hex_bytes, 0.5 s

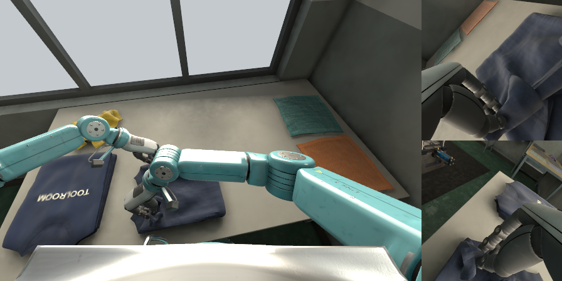R -194 537 105, 5 98 -20, -98 1 -19, 2, tips 15 33 125, 24 48 125, 3 51 126. L -216 537 286, 0 100 -1, -98 0 -19, 2, tips 14 -33 125, 20 -50 125, 4 -50 126. Base. Head 0 55. Camera 1382, 0 82 57, 100 0 0

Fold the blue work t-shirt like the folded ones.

788860A2B800800800FFF8008008008008008008008008007FB849A3280B7EB800FEF800800800800800800800800800800800800800800
